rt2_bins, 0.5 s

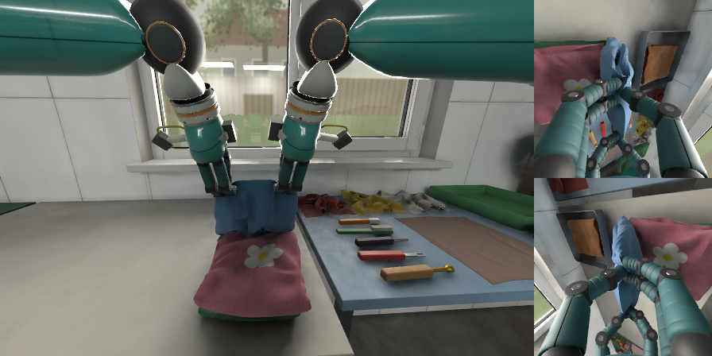R 545 -32 982, 50 15 -85, -86 -2 -51, 0, tips 0 -3 141, 12 7 144, -12 7 145. L 545 80 980, 51 -11 -85, 86 2 51, 0, tips 0 5 143, 12 -10 146, -12 -9 145. Base. Head 0 15. Camera 202 0 1085, 97 0 -26, 0 -100 0

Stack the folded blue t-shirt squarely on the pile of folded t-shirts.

0 105 127 118 128 120 128 255 128 128 128 128 128 128 128 128 128 105 127 118 128 120 128 255 128 128 128 128 128 128 128 128 128 128 128 128 128 128
